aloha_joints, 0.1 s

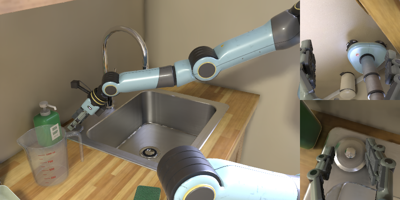R joints 59 15 23 -3 -41 -164, 764 -477 201, 62 -28 -73, -42 -91 -1, 52. L joints 53 0 63 0 -115 0, 614 241 280, 0 0 -100, 0 -100 0, 104. Torso joints 525. Camera 738 512 772, -23 -86 -45, -96 27 -1
[0.930, 0.000, 1.097, -0.001, -2.011, 0.000, 1.00, 1.033, 0.267, 0.406, -0.049, -0.711, -2.855, 0.50, 0.525]

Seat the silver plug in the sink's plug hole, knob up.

[0.930, 0.000, 1.096, -0.001, -2.011, 0.000, 1.00, 1.040, 0.267, 0.392, -0.051, -0.704, -2.855, 0.11, 0.525]
